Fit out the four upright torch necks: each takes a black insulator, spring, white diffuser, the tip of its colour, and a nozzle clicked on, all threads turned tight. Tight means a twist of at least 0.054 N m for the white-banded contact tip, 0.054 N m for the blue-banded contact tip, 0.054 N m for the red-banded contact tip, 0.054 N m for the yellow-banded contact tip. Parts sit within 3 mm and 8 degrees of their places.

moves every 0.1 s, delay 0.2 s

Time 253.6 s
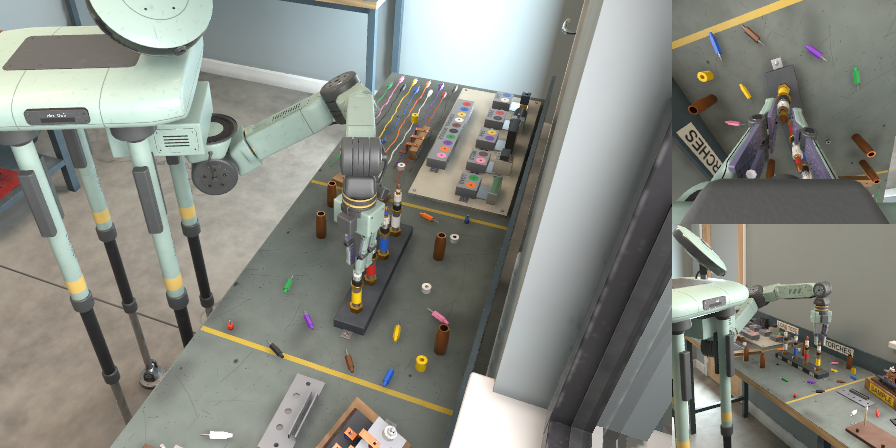C540 R511708472500600500408500538016e505664561

Re502503499
R500500500
hold
R500500500500500500497
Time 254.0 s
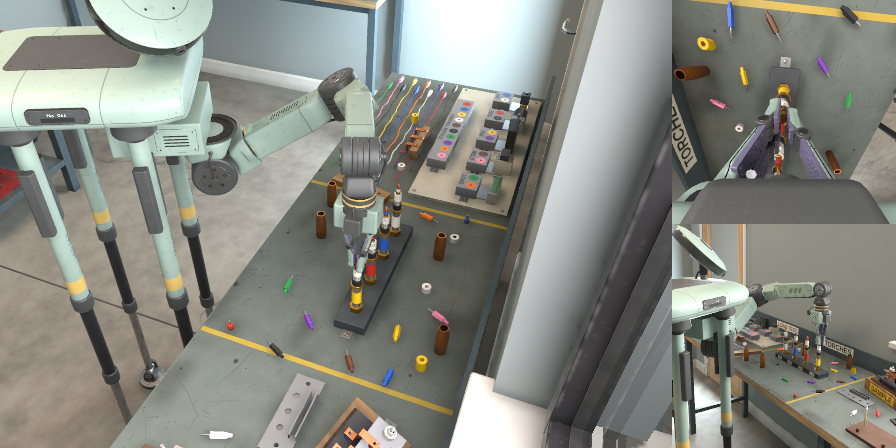C540 R511708472500600500405500530007e505664561

hold
hold
R500500500500525500500
R501500500500550500500
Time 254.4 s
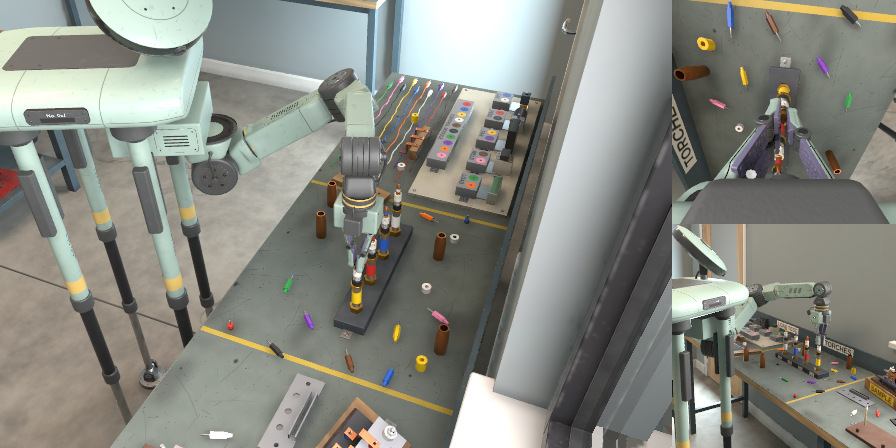C540 R511708472500600500405500530006e505664561

R501500500500559500500
R501500500500560500500e511523495
R501500500500560500500
R501500500500560500500
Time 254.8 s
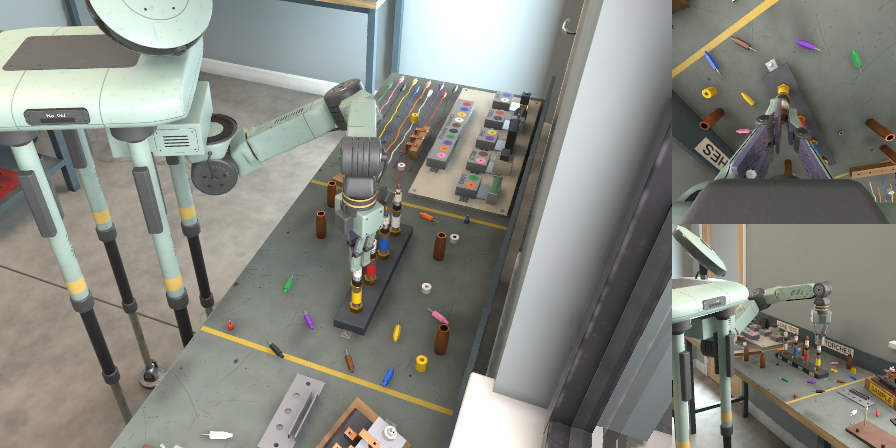C540 R511708472500600500466500594006e509672559

R501500500500559500500e502505499
R501500500500561500500e500501500
R501500499500560500500e499499501
R501500499500561501500e500501500
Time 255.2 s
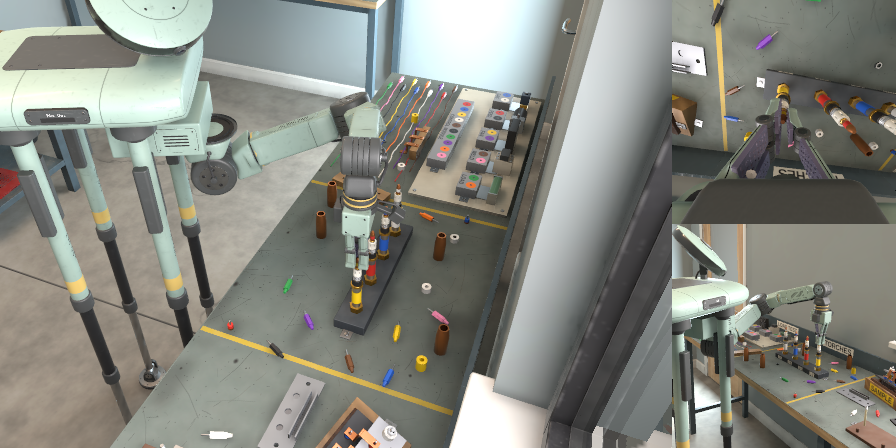C540 R512708472500600500550499586006e511676558

R501500499500561500500e500499501
R501500499500561500500
R501500499500560500500e500500500
R501500499500560501500e500501499
